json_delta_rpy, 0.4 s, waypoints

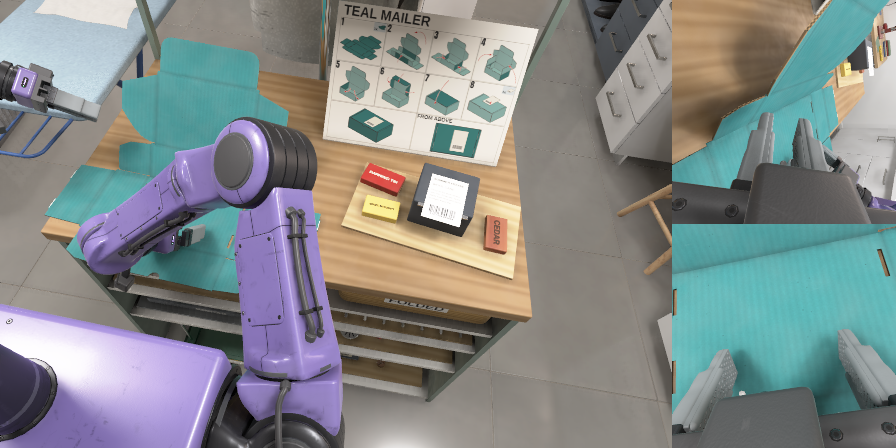R 428 92 21, 67 -2 -75, -2 -100 0, 94. L 575 289 148, 23 -82 -52, -40 -56 72, 20. Camera 13 -270 749, 56 6 -83, 18 -98 6

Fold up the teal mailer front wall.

{"right": {"position": {"x": -42.7, "y": -13.6, "z": 21.4}, "rotation": {"roll": 2.7, "pitch": 15.2, "yaw": 1.3}, "grip": 0.56}, "left": {"position": {"x": -46.6, "y": -25.5, "z": -20.9}, "rotation": {"roll": 22.9, "pitch": 31.4, "yaw": 21.7}, "grip": 0.09}}
